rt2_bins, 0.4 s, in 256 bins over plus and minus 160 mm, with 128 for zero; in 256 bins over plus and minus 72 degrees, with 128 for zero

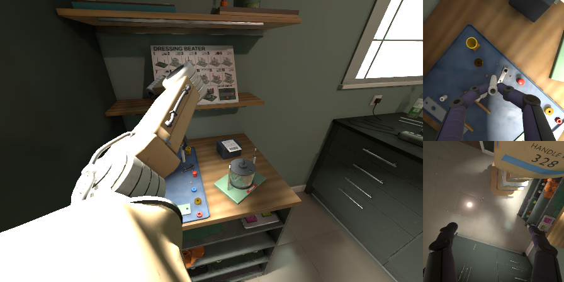R 255 -202 426, 0 0 -100, 0 100 0, 126, tips 0 -74 146, 0 74 147. L 247 718 140, 15 8 -98, 47 -88 0, 10, tips 0 13 145, 0 -13 146. Base. Head 61 31. Camera 61 83 567, 42 75 -52, 87 -49 0

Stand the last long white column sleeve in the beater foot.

0 128 127 128 128 128 128 0 128 128 128 128 128 128 156 59 169 128 128 128 255 128 128 128 128 128 128 128 128 128 128 128
